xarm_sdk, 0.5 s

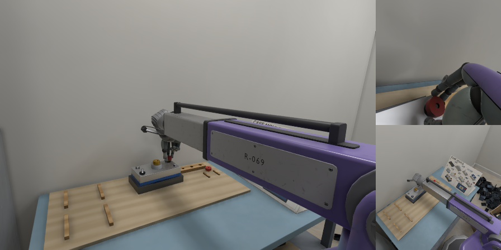R 836 138 105, -1 0 -100, 85 -53 0, 35, tips 14 22 122, 24 71 123, 6 73 123, -8 29 67, -17 31 58. Base. Camera -63 308 473, 94 -27 -23, -27 -96 4
arm.set_servo_cartesian([835.9, 137.5, 105.0, -179.9, 0.3, 57.9])
arm.set_gripper_position(316)
arm.move_thumb(14.1, 22.0, 122.2)
arm.move_index(24.1, 70.7, 123.4)
arm.move_middle(5.7, 72.7, 122.8)
arm.move_ring(-7.9, 28.9, 66.7)
arm.move_little(-17.2, 31.0, 58.3)
base.move(0.0, 0.0, 0.0)

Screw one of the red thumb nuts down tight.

arm.set_servo_cartesian([835.7, 136.8, 105.7, -179.7, -0.3, 118.9])
arm.set_gripper_position(332)
arm.move_thumb(15.1, 21.8, 122.2)
arm.move_index(24.2, 73.8, 123.4)
arm.move_middle(5.7, 74.2, 122.8)
arm.move_ring(-8.5, 30.6, 77.0)
arm.move_little(-17.3, 31.8, 69.3)
